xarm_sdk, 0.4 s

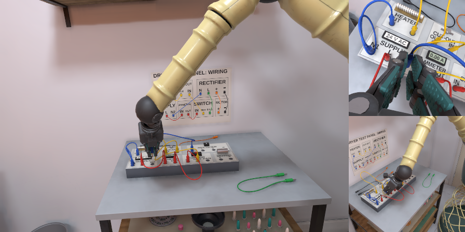R 795 97 121, 44 -33 -83, -60 -80 0, 10. Camera 176 597 499, 66 -68 -30, -73 -68 -6
arm.set_servo_cartesian([794.7, 96.9, 121.1, -179.9, -33.6, -36.7])
arm.set_gripper_position(77)

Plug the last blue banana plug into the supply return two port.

arm.set_servo_cartesian([801.8, 94.5, 89.7, -179.7, -34.7, -37.8])
arm.set_gripper_position(44)
